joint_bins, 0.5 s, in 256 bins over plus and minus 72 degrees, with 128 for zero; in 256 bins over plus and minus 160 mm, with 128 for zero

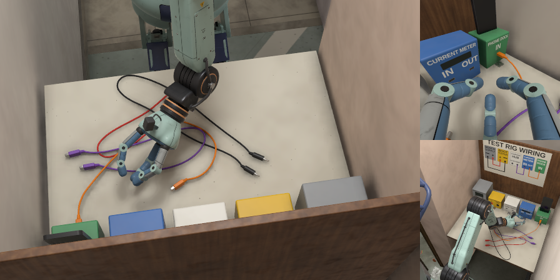R joints 3 36 118 -131 55 -75, 566 -186 77, 65 -66 -38, -75 -49 -45, 24, tips 0 -20 146, 17 10 146, -17 10 146. Torso joints 266. Base. Camera 1126 -98 1328, -44 6 -90, 16 99 -1

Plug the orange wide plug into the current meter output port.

113 122 126 156 114 160 43 128 128 128 128 128 128 128 128 128 128 128 128 128
